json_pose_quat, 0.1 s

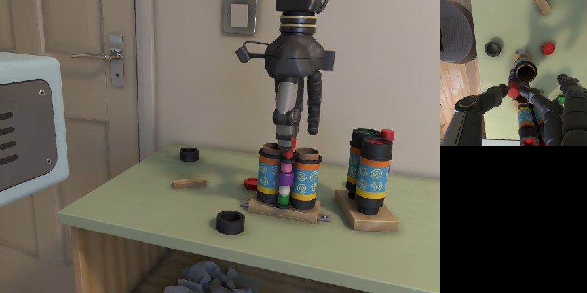R 685 -115 942, 0 0 -100, 99 11 0, 17, tips 0 -22 175, 30 95 176, 0 18 177, -30 95 176. Camera -14 -318 1144, 86 42 -30, 44 -90 3
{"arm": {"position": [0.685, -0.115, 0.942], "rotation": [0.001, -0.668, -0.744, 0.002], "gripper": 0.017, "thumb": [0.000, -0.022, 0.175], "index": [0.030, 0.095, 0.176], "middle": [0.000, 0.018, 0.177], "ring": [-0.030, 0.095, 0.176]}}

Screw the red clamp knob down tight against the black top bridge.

{"arm": {"position": [0.684, -0.116, 0.942], "rotation": [0.001, -0.826, -0.564, 0.002], "gripper": 0.003, "thumb": [0.000, -0.001, 0.166], "middle": [0.000, -0.013, 0.162]}}
